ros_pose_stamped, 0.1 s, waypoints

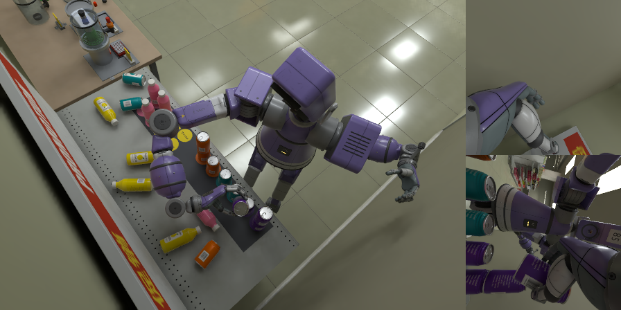R 337 -73 234, -6 95 -32, -92 7 38, 52, tips 15 13 124, 21 79 125, 4 79 125, -13 79 121. L 44 406 305, 66 -70 27, -72 -69 -3, 77, tips 15 -1 125, 21 -93 125, 4 -92 125, -13 -93 121. Base. Camera 614 -44 1214, -41 -12 -90, -42 90 7
right_pose: {position: {x: 0.3371, y: -0.0727, z: 0.2341}, orientation: {x: -0.467, y: 0.665, z: 0.497, w: 0.305}}
right_gripper: {position: 0.0515}
right_thumb: {thumb_x: 0.0152, thumb_y: 0.0126, thumb_z: 0.1244}
right_index: {index_x: 0.0212, index_y: 0.0792, index_z: 0.1254}
right_middle: {middle_x: 0.0038, middle_y: 0.0791, middle_z: 0.1251}
right_ring: {ring_x: -0.0128, ring_y: 0.0790, ring_z: 0.1214}
left_pose: {position: {x: 0.0442, y: 0.4063, z: 0.3051}, orientation: {x: 0.551, y: -0.246, z: 0.737, w: 0.305}}
left_gripper: {position: 0.0769}
left_thumb: {thumb_x: 0.0152, thumb_y: -0.0006, thumb_z: 0.1246}
left_index: {index_x: 0.0211, index_y: -0.0927, index_z: 0.1255}
left_middle: {middle_x: 0.0037, middle_y: -0.0924, middle_z: 0.1255}
left_ring: {ring_x: -0.0127, ring_y: -0.0929, ring_z: 0.1215}
base: {forward: 0.0000, left: 0.0000, turn_left: 0.000}

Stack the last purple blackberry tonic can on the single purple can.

right_pose: {position: {x: 0.3129, y: -0.0630, z: 0.2264}, orientation: {x: -0.566, y: 0.551, z: 0.524, w: 0.320}}
right_gripper: {position: 0.0370}
right_thumb: {thumb_x: 0.0148, thumb_y: 0.0436, thumb_z: 0.1174}
right_index: {index_x: 0.0206, index_y: 0.0616, index_z: 0.1225}
right_middle: {middle_x: 0.0039, middle_y: 0.0705, middle_z: 0.1232}
right_ring: {ring_x: -0.0126, ring_y: 0.0762, ring_z: 0.1210}
left_pose: {position: {x: 0.0440, y: 0.4072, z: 0.3052}, orientation: {x: 0.547, y: -0.246, z: 0.740, w: 0.303}}
left_gripper: {position: 0.0768}
left_thumb: {thumb_x: 0.0153, thumb_y: -0.0014, thumb_z: 0.1246}
left_index: {index_x: 0.0214, index_y: -0.0931, index_z: 0.1254}
left_middle: {middle_x: 0.0039, middle_y: -0.0918, middle_z: 0.1255}
left_ring: {ring_x: -0.0127, ring_y: -0.0922, ring_z: 0.1215}
base: {forward: 0.0002, left: 0.0002, turn_left: 0.000}
